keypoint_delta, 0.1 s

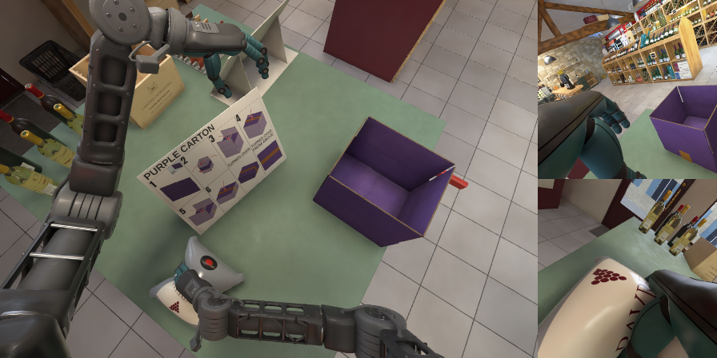R -228 805 -38, -7 100 4, -82 -8 57, 91, tips 14 -4 124, 19 102 124, 3 103 125, -10 114 116. L -49 380 360, 33 94 -4, -88 29 -38, 68, tips 15 -5 124, 21 -89 125, 4 -88 125, -13 -89 122. Base. Head 8 69. Camera 832, 0 93 36, 100 0 0

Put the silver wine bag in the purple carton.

R506518499488497509520503488t502538501i500477505m501479500r498498501 L501500499496502499503499502t500500500i500500500m500500500r500500500 B500500500 E500500
